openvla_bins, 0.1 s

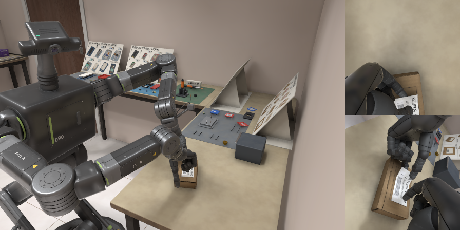R 36 219 877, 16 93 32, 41 -35 84, 51, tips 15 2 125, 15 92 125, 6 43 74, -10 40 66, -22 39 59. L 61 176 973, 43 84 -32, 8 -39 -92, 5, tips 15 -33 124, 15 -61 126, 6 -44 74, -10 -40 66, -21 -39 59. Base. Camera 633, 0 -90 -43

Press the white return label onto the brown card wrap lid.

128 128 128 128 128 128 134 128 128 128 128 128 128 128 128 128 128 128 128 128 128 128 128 128 128 128 128 128 12 128 128 128 128 128 128 128 128 128 128 128 128 128 128 128 128 128 128
